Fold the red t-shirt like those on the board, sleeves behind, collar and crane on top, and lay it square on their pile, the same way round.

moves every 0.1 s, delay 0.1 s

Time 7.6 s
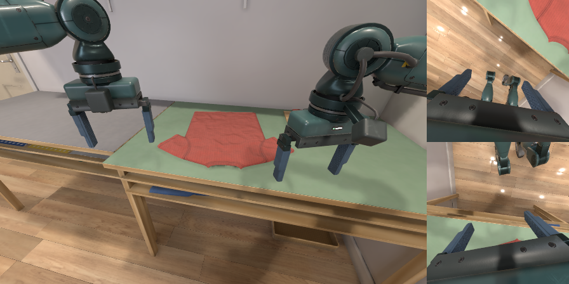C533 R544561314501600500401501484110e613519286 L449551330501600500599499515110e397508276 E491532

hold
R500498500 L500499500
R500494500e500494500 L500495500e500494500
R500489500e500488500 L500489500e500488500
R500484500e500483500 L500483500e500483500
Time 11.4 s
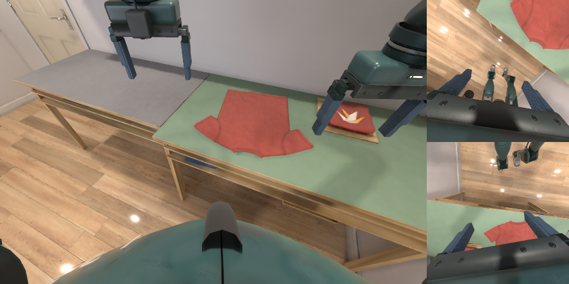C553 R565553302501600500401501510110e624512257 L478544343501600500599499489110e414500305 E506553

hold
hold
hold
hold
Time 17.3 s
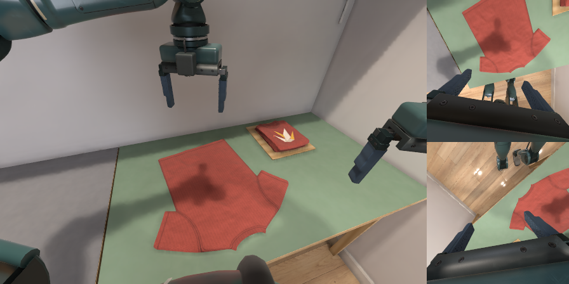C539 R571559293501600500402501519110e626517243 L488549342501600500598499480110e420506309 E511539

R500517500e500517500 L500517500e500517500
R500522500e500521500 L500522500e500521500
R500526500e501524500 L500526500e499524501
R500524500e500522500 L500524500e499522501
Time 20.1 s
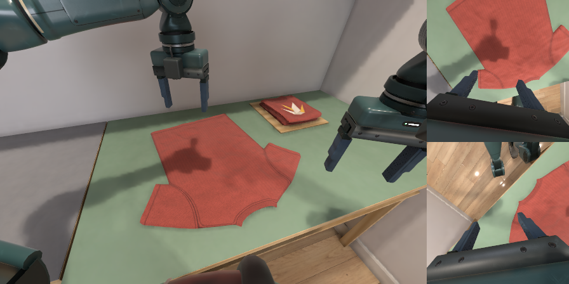C539 R559561304500600498404501528074e617512260 L479554350502600502596498471075e414511310 E511539

R459509522500508501500e470489533 L476514525502508498500
R456510520500508501500e468493533 L476515525503508499500
R455510518499509501500e465496532 L476516525503508499500
R453510516499509501500e463497530 L476516525503509498500
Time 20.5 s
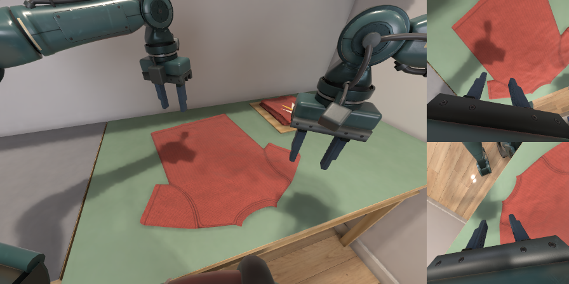C539 R541565313499600498408500539042e602508274 L469560361505600505592497460042e409517309 E511539

R450512513499509501500e461498528 L476516525502509498500
R449512511500510501500e460499525 L477516525503509498500
R449513507500510501500e460501522 L478517524503510498500
R449513504499510502500e459503520 L478517522503510498500
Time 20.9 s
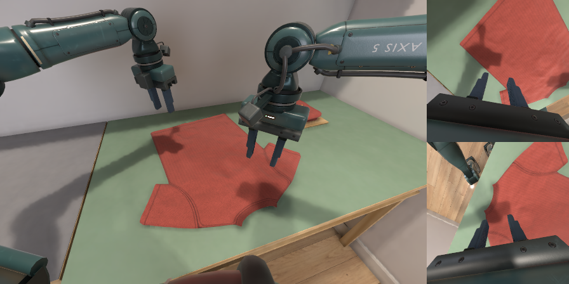C539 R519570318498600497415500553042e584507286 L458567372509599508585496447042e406522310 E511539

R449513502499510502500e460503516 L480517521503510498500
R450514500500510501500 L481517521503510498500
R451514497500510501500 L482516519503510498500
R453514495499510501500 L483516517503510498500
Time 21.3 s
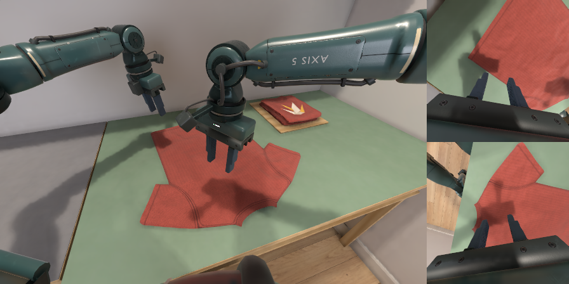C539 R496576318496600496424500565042e565510292 L449575382514599510576496435042e405527310 E511539

R456513494499510501500 L485516516503510498500
R459513493499510502500 L487516515503510498500
R462514492499510502500 L489515513503510498500
R466514492500510501500 L491514511503509498500
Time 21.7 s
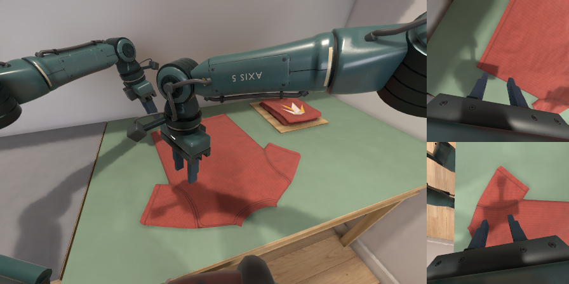C539 R478582315494600495435500576042e549514294 L443582388519598512565497424042e405532312 E511539

R469513492500509501500 L492514510503509498500
R473512493499509501500e476504497 L493514508503509498500
R478512494499509501500 L494512507503508498500
R482511494500508501500 L495512506502508499500
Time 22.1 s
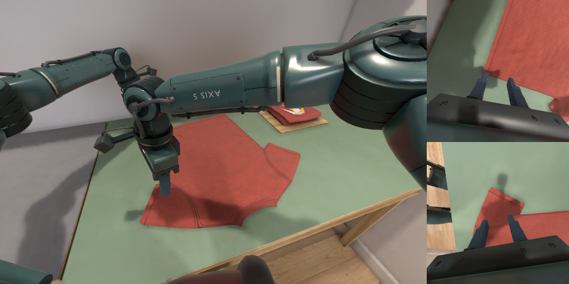C539 R465588312493600495447500585042e538516293 L439588392523596513553498415042e406536312 E511539

R485511494500507501500 L497511504502507499500
R488510496499506501500e492512502 L498511503502505499500
R492510497e496520506 L497510503501503499500
R495509498e500524507 L499509502
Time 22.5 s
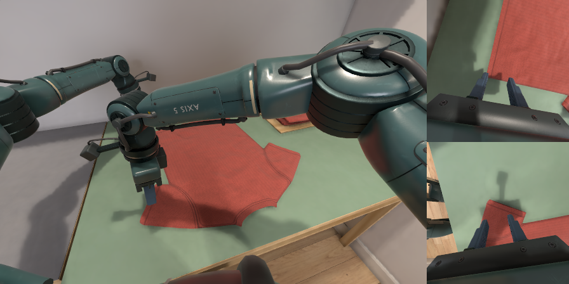C539 R458593310491599495455500589042e535521294 L438593394526596513545500411042e407539313 E511539

R497507499e501519505 L500507501
R499506500e500512503 L499506500
R500504500e501505501 L499504500e499498501
Re500503501
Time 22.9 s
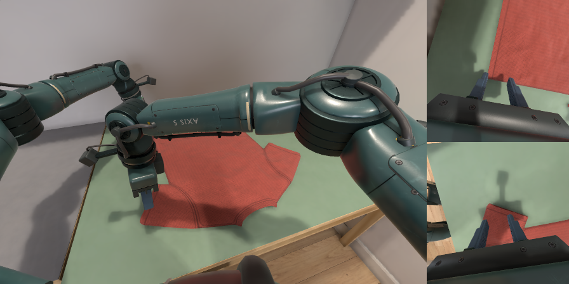C539 R457596309491599495455500589042e535527296 L437596394527596513545500411042e407540313 E511539

hold
R500500500
R500501500 L500501500
R500505500 L501504499
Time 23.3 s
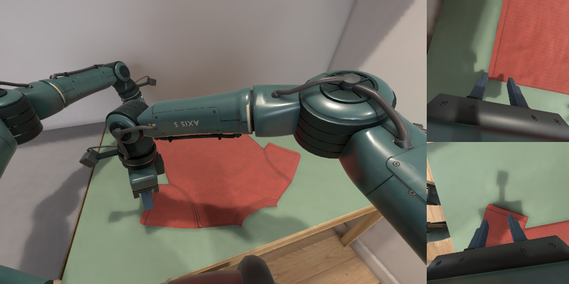C539 R457596309490599495455500589042e535527296 L437596394526596513545500411042e407539313 E511539

R501509499500500499500 L501509499
R502513499 L501512499
R502515499 L501514499
R502516498 L501515498
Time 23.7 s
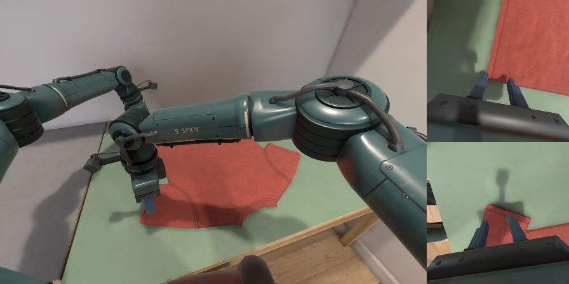C539 R458601309491600495455500589042e535530296 L438601394526596513545500411042e407542313 E511539

R502516498 L501515498
R501514499 L501513498
R501512499e501508501 L502510499
Re502507501
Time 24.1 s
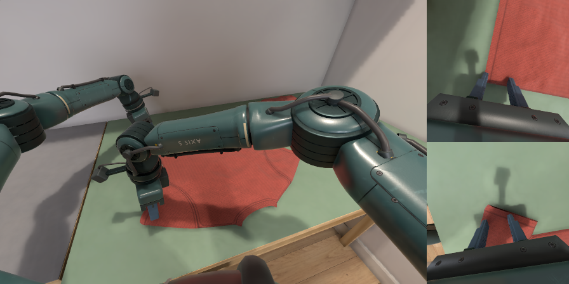C539 R458607308491600495455500589042e535533296 L438607393526596513545500411042e407544313 E511539

R500502500501501500500 L500502500
hold
hold
R500501500 L500501500
R500502500 L500502500
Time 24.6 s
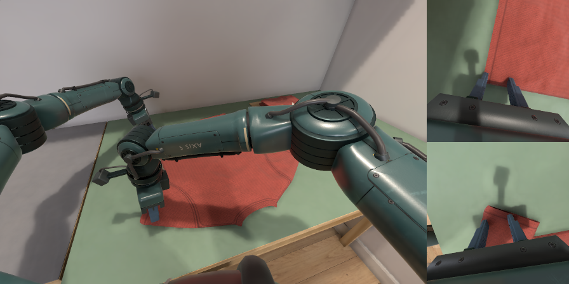C539 R458608308491600496456500590042e535534297 L438607393526596513545500411042e407544313 E511539

R500502500 L500502500
hold
hold
R500502500 L500501500
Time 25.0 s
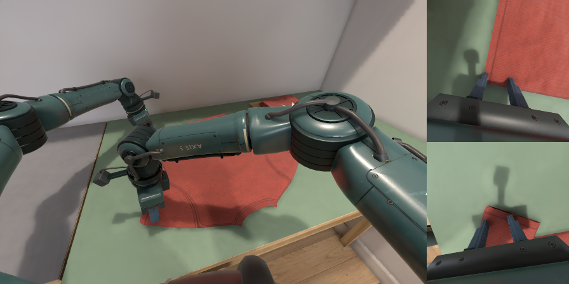C539 R458608308491600496456499590042e535534297 L438608393526596513545500411042e407545313 E511539

R500503500 L500503500
hold
hold
hold
R500502500 L500502500
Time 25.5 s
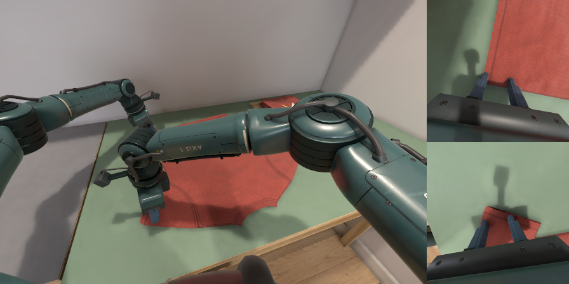C539 R458609308491600496456500590042e535535297 L438609393526596513545500411042e407545313 E511539

R500503500e500507501 L500503500
Re500506501
hold
hold
